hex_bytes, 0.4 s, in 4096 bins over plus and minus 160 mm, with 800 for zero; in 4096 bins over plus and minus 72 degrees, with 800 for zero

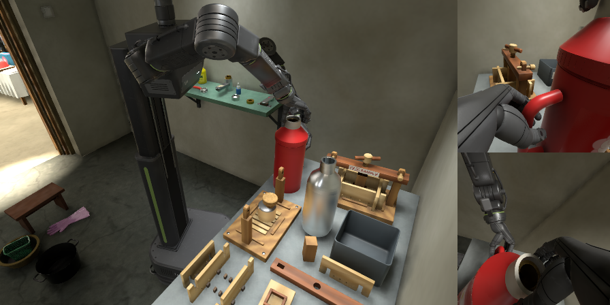R 212 463 873, 0 100 -1, 91 1 41, 69, tips 13 -2 105, 17 80 105, 3 80 105, -11 80 102, -23 80 90. L 260 627 947, -47 67 -58, -78 0 63, 12, tips 12 -27 105, 18 -52 105, 3 -51 105, -11 -52 102, -23 -53 92. Base. Camera 769, -3 56 83, 100 5 0

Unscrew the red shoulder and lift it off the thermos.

8008097F4801808C72231800800800800800800800800800800800800800800800800800800800800800D9C800800800800800800800800800800800800800800800800800800
